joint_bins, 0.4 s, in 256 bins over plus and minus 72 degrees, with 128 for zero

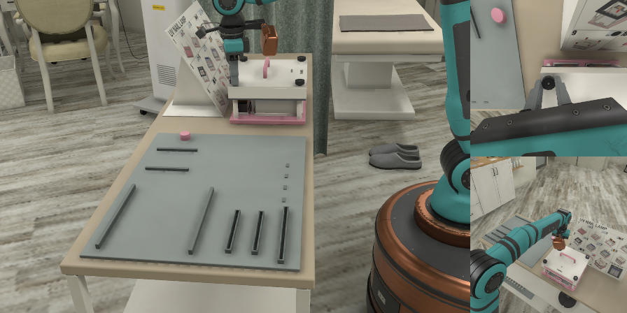R joints -24 8 97 0 75 166, 678 267 137, 0 0 -100, 61 -79 0, 24. Camera -36 1363 610, 48 -73 -48, -85 -53 -5

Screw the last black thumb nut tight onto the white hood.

128 128 128 128 128 123 82
